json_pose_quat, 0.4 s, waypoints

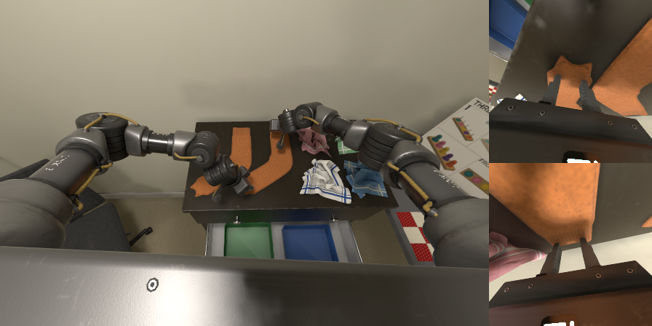R 736 -133 411, 62 3 -79, -4 100 0, 36. L 445 5 409, 27 -38 -88, 81 59 0, 36. Base. Camera 120 3 1051, 54 2 -84, 4 -100 0
{"right": {"position": [0.736, -0.133, 0.411], "rotation": [0.326, -0.017, 0.945, 0.008], "gripper": 0.036}, "left": {"position": [0.445, 0.005, 0.409], "rotation": [0.214, 0.441, 0.864, -0.110], "gripper": 0.036}, "base": [0.000, 0.000, 0.000]}

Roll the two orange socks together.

{"right": {"position": [0.735, -0.133, 0.406]}, "left": {"position": [0.444, 0.005, 0.405], "rotation": [0.215, 0.441, 0.864, -0.111]}}
